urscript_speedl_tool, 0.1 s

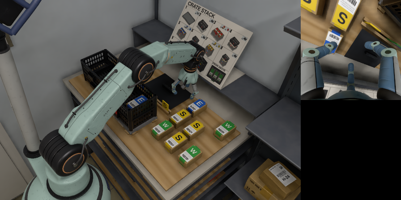R 168 955 995, -6 100 6, -62 -8 78, 78, tips 0 -47 147, 41 24 147, -40 23 146. Base. Camera 1091, 0 71 70, 100 0 0

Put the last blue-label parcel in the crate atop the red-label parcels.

speedl(in_tool([-0.113, -0.117, 0.119, 0.20, -0.04, 0.00]), a=5)
rq_move(116)
set_thumb([0.000, 0.000, 0.000])
set_index([0.000, 0.000, 0.000])
set_middle([0.000, 0.000, 0.000])
set_base([0.000, 0.000, 0.00])
